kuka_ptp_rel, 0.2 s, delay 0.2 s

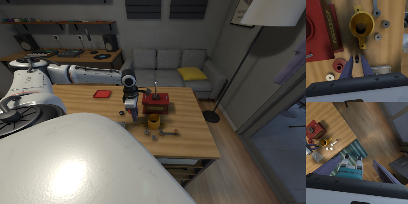R joints 153 10 -116 75 -28 99 -125, 370 -40 435, 0 0 -100, 0 -100 0, 128. L joints 86 93 -99 123 83 -79 -14, 319 419 34, 0 0 -100, -69 -72 0, 30. Torso joints 391. Base. Head 47 42. Camera 127 61 507, 51 54 -67, 73 -68 0

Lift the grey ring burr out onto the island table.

L: PTP_REL {A1 1.73, A2 0.23, A3 2.97, A4 0.30, A5 2.48, A6 -3.97, A7 -0.20}
